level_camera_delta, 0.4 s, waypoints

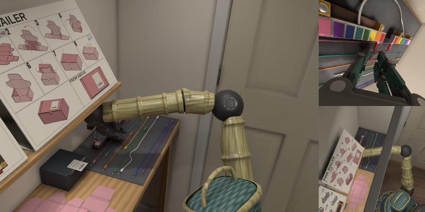R -135 726 1051, 31 76 57, 22 -64 73, 21. Base. Camera 763, 3 48 88, 100 -6 0

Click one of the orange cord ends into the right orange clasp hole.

R502476488501500501533 B500500500
